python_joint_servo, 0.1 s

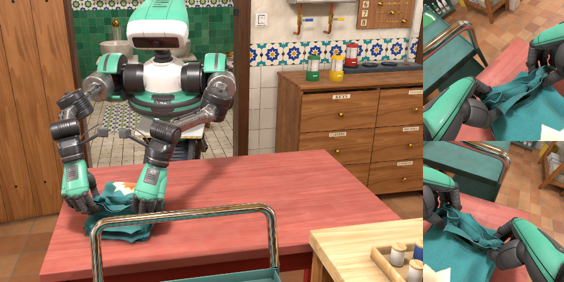R joints 93 11 -64 37 73 -76 26, 702 -73 79, -35 26 -90, 93 8 -35, 4, tips 14 40 123, 20 59 125, 3 58 125, -12 52 122, -28 54 109. L joints 96 5 -70 30 78 -74 24, 704 46 77, -36 -25 -90, -93 10 35, 3, tips 17 -38 124, 25 -56 126, 3 -56 125, -13 -50 121, -27 -52 109. Torso joints 176. Base. Camera 1659 329 644, -93 -9 -36, -9 100 -1
right.servo_j([1.631, 0.187, -1.112, 0.651, 1.267, -1.334, 0.455])
right.gripper.move(0.004)
right.move_thumb(0.014, 0.040, 0.123)
right.move_index(0.020, 0.059, 0.125)
right.move_middle(0.003, 0.058, 0.125)
right.move_ring(-0.012, 0.052, 0.122)
right.move_little(-0.028, 0.054, 0.109)
left.servo_j([1.682, 0.096, -1.217, 0.525, 1.363, -1.290, 0.420])
left.gripper.move(0.003)
left.move_thumb(0.017, -0.038, 0.124)
left.move_index(0.025, -0.056, 0.126)
left.move_middle(0.003, -0.056, 0.125)
left.move_ring(-0.013, -0.050, 0.121)
left.move_little(-0.027, -0.052, 0.109)
torso.move(0.176)
base.move(0.000, 0.000, 0.000)

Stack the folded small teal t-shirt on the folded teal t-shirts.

right.servo_j([1.615, 0.209, -1.113, 0.698, 1.262, -1.327, 0.475])
right.gripper.move(0.000)
right.move_thumb(0.018, 0.063, 0.113)
right.move_index(0.021, 0.044, 0.120)
right.move_middle(0.004, 0.049, 0.121)
left.servo_j([1.671, 0.113, -1.218, 0.558, 1.359, -1.289, 0.435])
left.gripper.move(0.000)
left.move_thumb(0.018, -0.065, 0.112)
left.move_index(0.020, -0.041, 0.119)
left.move_middle(0.004, -0.048, 0.121)
left.move_little(-0.028, -0.053, 0.109)
